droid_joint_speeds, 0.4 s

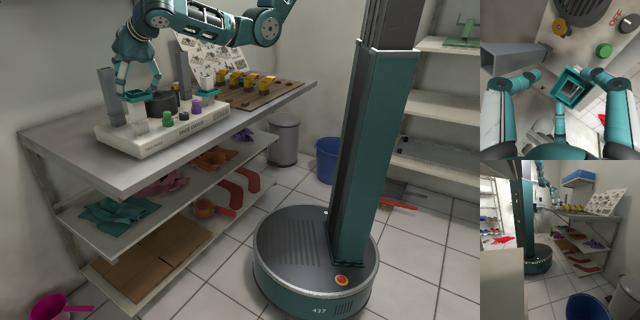R joints -36 29 80 -52 -79 -116, 582 209 978, 33 -11 -94, -80 49 -34, 72, tips 0 -43 152, 40 23 153, -39 22 153. Torso joints 761. Base. Camera 204 947 1199, 10 -86 -50, -99 -10 -2

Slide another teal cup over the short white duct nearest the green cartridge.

[0.02, 0.06, -0.14, 0.02, 0.03, 0.02, 0.61, 0.000, 0.000, 0.000, -0.005, -0.003, -0.002, 0.003, -0.003, -0.002, 0.000, 0.000, 0.000, 0.000]
